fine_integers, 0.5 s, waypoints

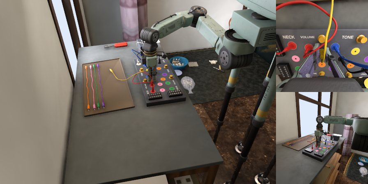R 585 -161 46, -2 0 -100, -1 -100 0, 15. Base. Camera 782 781 728, -10 -77 -63, -98 17 -5
58492,-16061,4635,-31371,82,274,1503,0,0,0

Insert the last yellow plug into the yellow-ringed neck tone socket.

56047,-17496,13895,-31423,86,13,1506,-10,1,0
